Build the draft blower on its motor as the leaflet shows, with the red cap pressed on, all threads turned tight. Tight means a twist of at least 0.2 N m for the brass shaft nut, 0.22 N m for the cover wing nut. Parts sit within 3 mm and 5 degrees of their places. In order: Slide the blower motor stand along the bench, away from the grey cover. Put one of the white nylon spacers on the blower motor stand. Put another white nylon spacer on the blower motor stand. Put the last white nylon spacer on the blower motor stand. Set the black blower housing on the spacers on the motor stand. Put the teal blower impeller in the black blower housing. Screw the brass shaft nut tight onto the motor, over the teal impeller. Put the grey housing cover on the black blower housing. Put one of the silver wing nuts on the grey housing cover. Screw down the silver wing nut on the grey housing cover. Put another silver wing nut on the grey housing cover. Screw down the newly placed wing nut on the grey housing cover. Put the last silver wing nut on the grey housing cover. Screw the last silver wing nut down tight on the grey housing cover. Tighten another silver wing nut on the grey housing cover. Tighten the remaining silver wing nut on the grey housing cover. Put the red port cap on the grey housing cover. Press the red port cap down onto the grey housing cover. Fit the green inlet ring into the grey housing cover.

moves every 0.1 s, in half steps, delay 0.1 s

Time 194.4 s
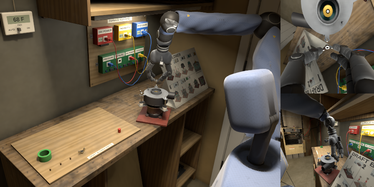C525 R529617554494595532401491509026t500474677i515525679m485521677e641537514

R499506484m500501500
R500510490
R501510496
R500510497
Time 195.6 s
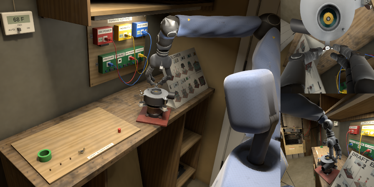C525 R529622551494595532401491509026t500474677i515525679m485521677e642539515

Rt500498500i500502500m500503500
Rt500496500i500503500m500504500
Rt500495500i500504500m500505500
Rm500506501
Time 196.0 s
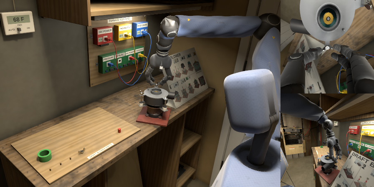C525 R529622551494595532401491509032t500471677i515528679m485524677e642539515

hold
Ri500501499m500504500
Rm500502500
R499496494
R490492476e495494494
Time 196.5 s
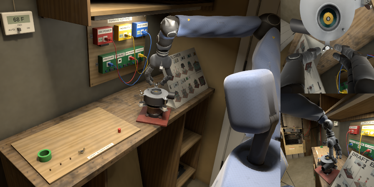C525 R529622551494595532401491509039t500468677i515530678m485530678e642539515

R477490459e484486488
R461492462e466486493
R450494481e456490500
R454498502e460496504
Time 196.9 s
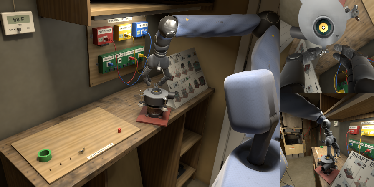C525 R524621545494595532401491509040t500468677i515531678m485530678e637536513

R466498513e471500506
R479496522504500505500e492508511
R490494527507500507500e511514513
R503496530507498507500e522518513
